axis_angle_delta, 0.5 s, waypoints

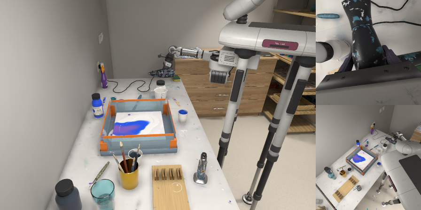R 757 -292 149, 30 20 -93, 52 -85 -1, 79. Base. Camera 40 1225 797, 39 -78 -50, -89 -45 1

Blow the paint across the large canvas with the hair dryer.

position: -0.1 -0.4 -9.7; rotation: -0.97 -0.13 -0.18 0.4; gripper: 6.9
base: 0.0 0.0 0.0
